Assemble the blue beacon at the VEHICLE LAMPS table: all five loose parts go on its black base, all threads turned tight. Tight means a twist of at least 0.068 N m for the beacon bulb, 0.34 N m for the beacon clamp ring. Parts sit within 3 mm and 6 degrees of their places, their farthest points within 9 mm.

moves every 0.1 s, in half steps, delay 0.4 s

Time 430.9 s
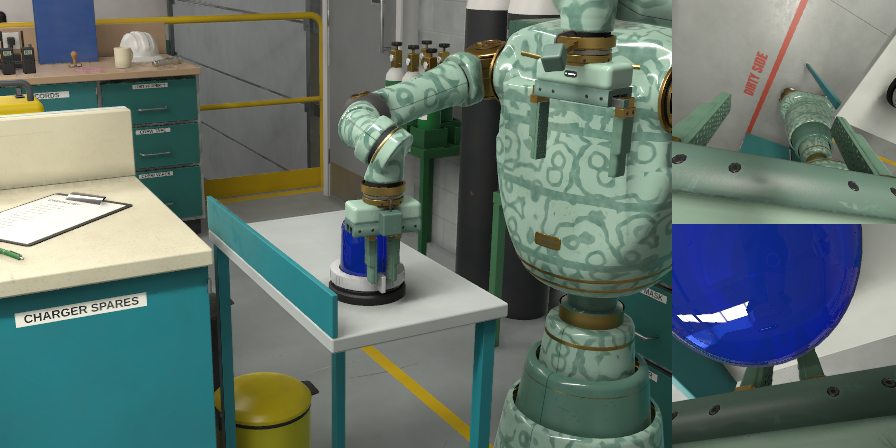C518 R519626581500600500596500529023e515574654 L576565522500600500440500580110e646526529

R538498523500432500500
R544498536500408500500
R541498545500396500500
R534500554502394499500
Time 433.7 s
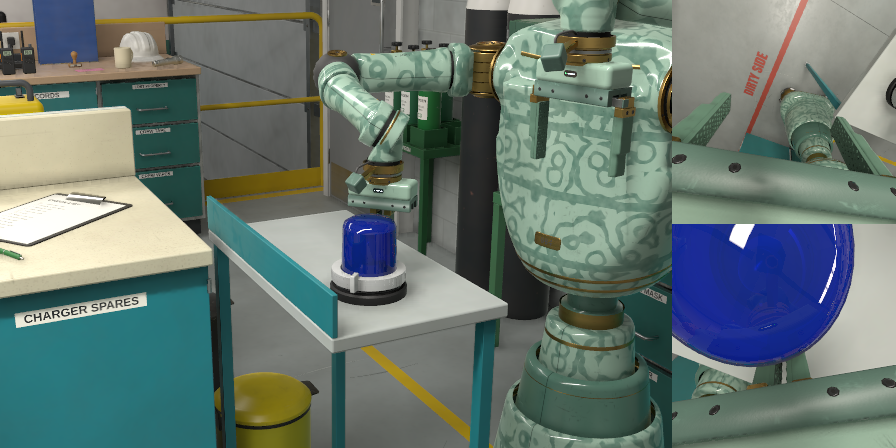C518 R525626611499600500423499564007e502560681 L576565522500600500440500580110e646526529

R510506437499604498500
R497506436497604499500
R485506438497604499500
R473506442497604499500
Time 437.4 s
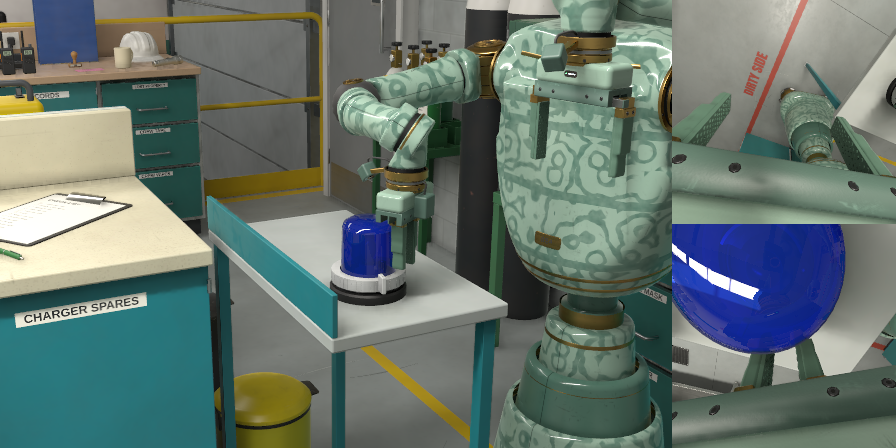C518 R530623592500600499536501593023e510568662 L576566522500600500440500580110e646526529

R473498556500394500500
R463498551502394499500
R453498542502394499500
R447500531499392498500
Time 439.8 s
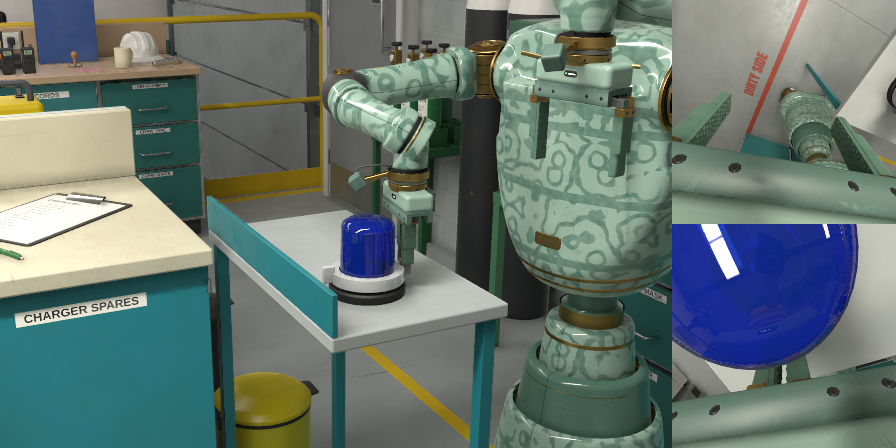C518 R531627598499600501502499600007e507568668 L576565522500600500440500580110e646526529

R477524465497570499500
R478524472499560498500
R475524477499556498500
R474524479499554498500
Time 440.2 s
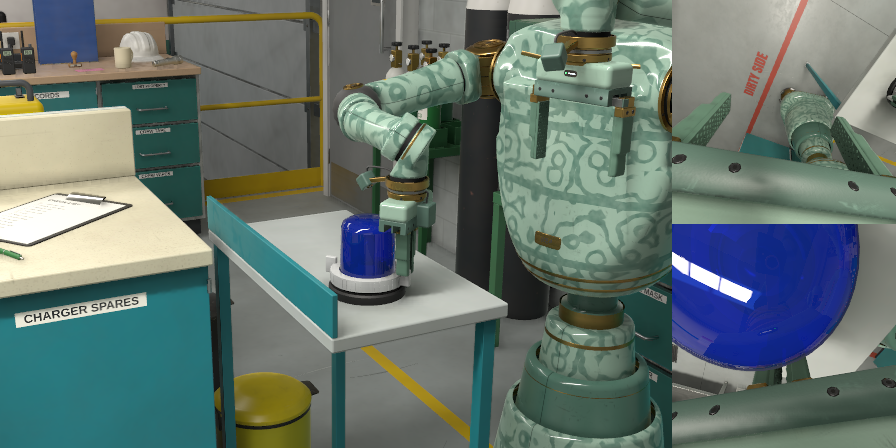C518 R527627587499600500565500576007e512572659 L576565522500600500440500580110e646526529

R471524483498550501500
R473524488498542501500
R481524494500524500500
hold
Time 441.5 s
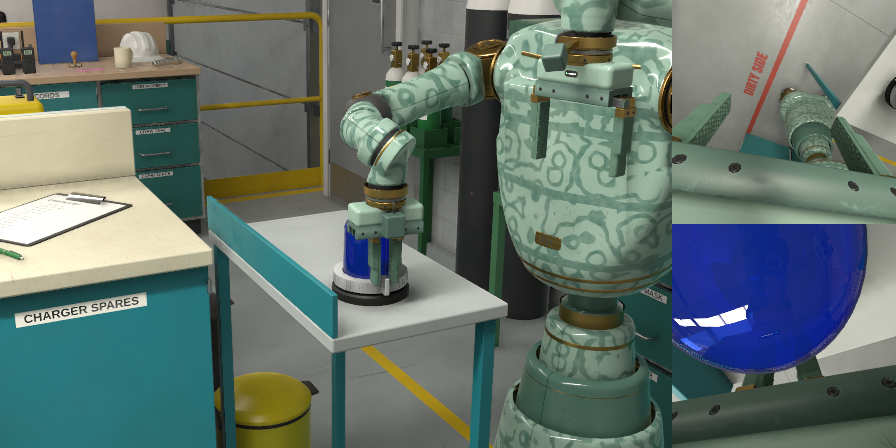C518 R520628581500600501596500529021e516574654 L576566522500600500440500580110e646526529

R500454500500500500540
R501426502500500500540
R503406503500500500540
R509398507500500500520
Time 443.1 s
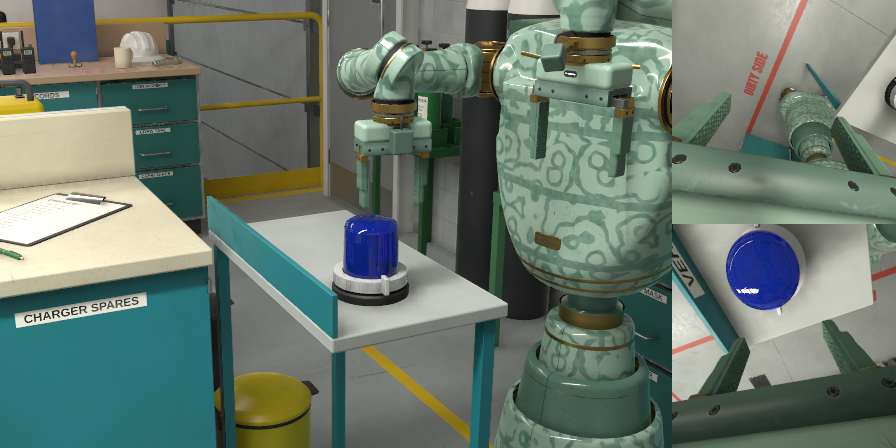C518 R523595584500600500596500529081e513554655 L576565522500600500440500580110e646526529

hold
hold
hold
hold
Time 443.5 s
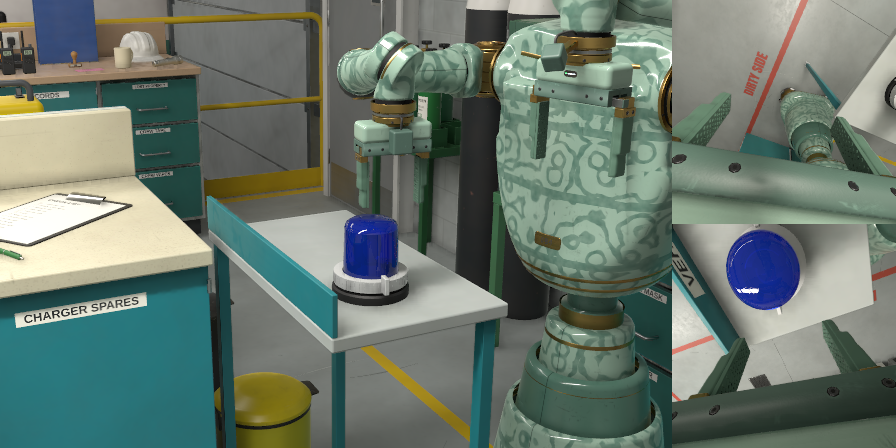C518 R523595584500600500596500529081e513554655 L576565522500600500440500580110e646526529

hold
hold
hold
hold
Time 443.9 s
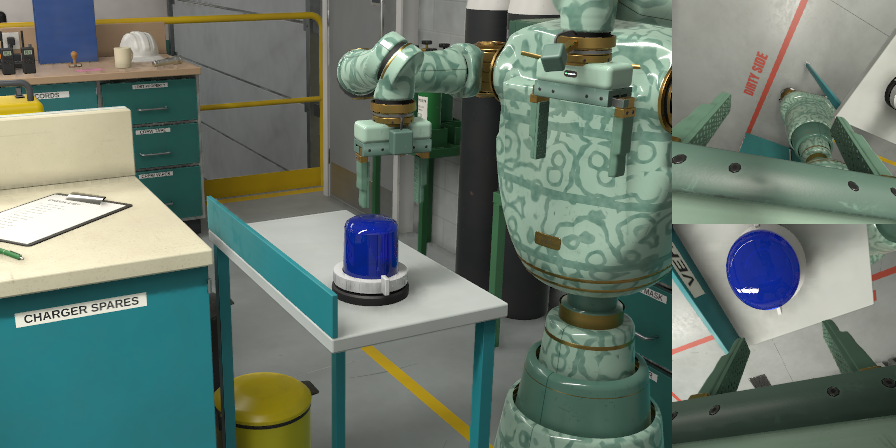C518 R523595584500600500596500529081e513554655 L576565522500600500440500580110e646526529

done
